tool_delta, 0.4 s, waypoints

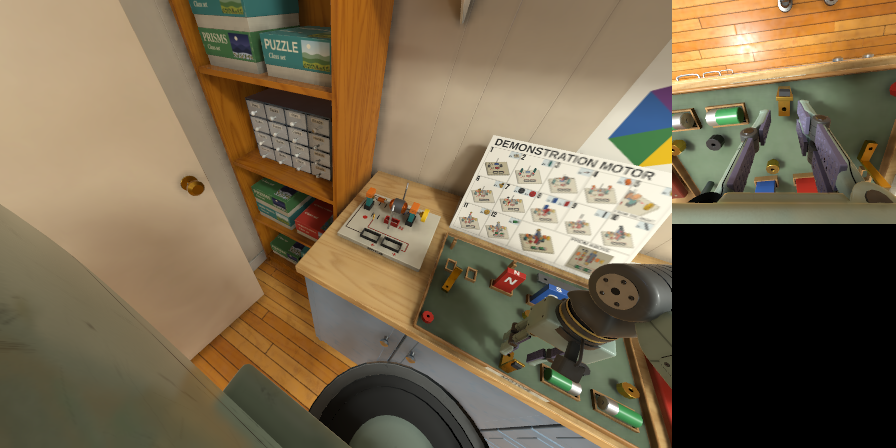R 371 496 129, 0 100 1, -78 0 62, 34. Base. Camera 560, 0 72 69, 100 0 0

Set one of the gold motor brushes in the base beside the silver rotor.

R500500535500500500499 B500500500
